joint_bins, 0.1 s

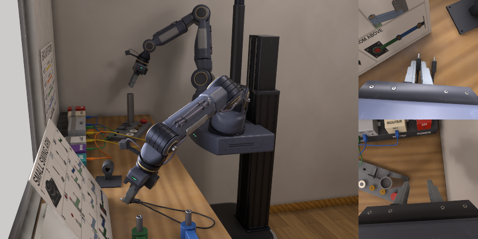R joints 30 -2 14 118 -18 35 -7, 416 -339 200, 44 -1 -90, -2 -100 0, 40. L joints 58 59 31 37 -13 69 -84, 541 613 36, 38 -28 -88, -60 -80 0, 10. Torso joints 430. Base. Camera 645 1603 548, -24 -93 -27, -97 24 1

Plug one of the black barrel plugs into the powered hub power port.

128 128 128 128 128 129 128 93 131 113 132 148 128 122 136 0 127 128 128 128
